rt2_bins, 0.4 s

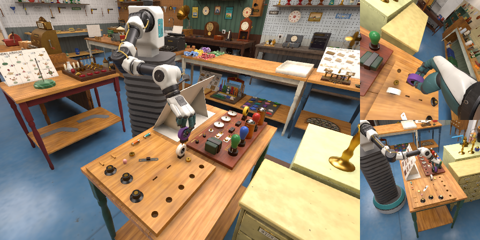R 431 -685 189, 0 0 -100, 86 -51 0, 13, tips 15 31 124, 23 60 125, 6 59 126, -10 42 56, -22 42 51. Base. Camera 580 -1281 597, -24 82 -51, 96 29 1

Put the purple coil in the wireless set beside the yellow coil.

0 129 129 128 128 128 128 255 128 128 128 128 128 128 128 128 128 128 128 128 128 128 128 163 212 136
